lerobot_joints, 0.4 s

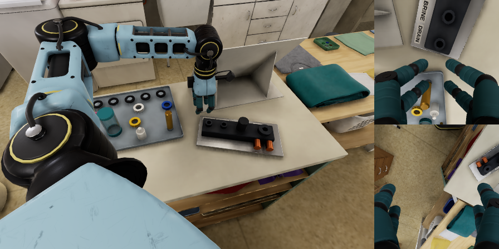R joints 138 7 -138 36 -33 110 108, 541 -178 488, 0 0 -100, 0 100 0, 112, tips 19 -66 131, 19 66 131, -19 66 131, -19 -66 131. L joints 94 73 -99 111 -91 84 -88, 439 330 151, 1 -1 -100, -58 -81 0, 24, tips 19 20 131, 19 -20 131, -19 -19 131, -19 19 131. Torso joints 785. Base. Head 46 52. Camera 106 56 598, 42 44 -79, 72 -69 0
{"right_j1.pos": 138.2, "right_j2.pos": 6.9, "right_j3.pos": -138.5, "right_j4.pos": 35.8, "right_j5.pos": -32.7, "right_j6.pos": 110.0, "right_j7.pos": 107.8, "right_grip.pos": 100, "right_thumb_x.pos": 18.6, "right_thumb_y.pos": -65.8, "right_thumb_z.pos": 131.2, "right_index_x.pos": 18.6, "right_index_y.pos": 65.7, "right_index_z.pos": 131.2, "right_middle_x.pos": -18.6, "right_middle_y.pos": 65.7, "right_middle_z.pos": 131.2, "right_ring_x.pos": -18.6, "right_ring_y.pos": -65.7, "right_ring_z.pos": 131.2, "left_j1.pos": 94.5, "left_j2.pos": 73.5, "left_j3.pos": -98.8, "left_j4.pos": 110.9, "left_j5.pos": -90.8, "left_j6.pos": 84.5, "left_j7.pos": -88.1, "left_grip.pos": 21, "left_thumb_x.pos": 18.7, "left_thumb_y.pos": 20.0, "left_thumb_z.pos": 131.0, "left_index_x.pos": 18.6, "left_index_y.pos": -19.7, "left_index_z.pos": 131.1, "left_middle_x.pos": -18.6, "left_middle_y.pos": -19.3, "left_middle_z.pos": 131.2, "left_ring_x.pos": -18.6, "left_ring_y.pos": 19.3, "left_ring_z.pos": 131.0, "t1.pos": 785.3, "forward.pos": 0.0, "left.pos": 0.0, "turn_left.pos": 0.0, "pan.pos": 46.2, "tilt.pos": 52.0}

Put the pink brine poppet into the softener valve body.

{"right_j1.pos": 138.1, "right_j2.pos": 6.8, "right_j3.pos": -138.5, "right_j4.pos": 35.7, "right_j5.pos": -32.8, "right_j6.pos": 110.0, "right_j7.pos": 107.8, "right_grip.pos": 100, "right_thumb_x.pos": 18.6, "right_thumb_y.pos": -65.8, "right_thumb_z.pos": 131.2, "right_index_x.pos": 18.6, "right_index_y.pos": 65.7, "right_index_z.pos": 131.2, "right_middle_x.pos": -18.6, "right_middle_y.pos": 65.7, "right_middle_z.pos": 131.2, "right_ring_x.pos": -18.6, "right_ring_y.pos": -65.7, "right_ring_z.pos": 131.2, "left_j1.pos": 94.8, "left_j2.pos": 99.4, "left_j3.pos": -95.8, "left_j4.pos": 119.0, "left_j5.pos": -91.1, "left_j6.pos": 89.6, "left_j7.pos": -79.7, "left_grip.pos": 22, "left_thumb_x.pos": 18.7, "left_thumb_y.pos": 20.2, "left_thumb_z.pos": 131.6, "left_index_x.pos": 18.6, "left_index_y.pos": -20.9, "left_index_z.pos": 131.3, "left_middle_x.pos": -18.6, "left_middle_y.pos": -19.9, "left_middle_z.pos": 131.4, "left_ring_x.pos": -18.6, "left_ring_y.pos": 20.0, "left_ring_z.pos": 131.2, "t1.pos": 785.4, "forward.pos": 0.1, "left.pos": -0.1, "turn_left.pos": 0.0, "pan.pos": 46.1, "tilt.pos": 52.0}
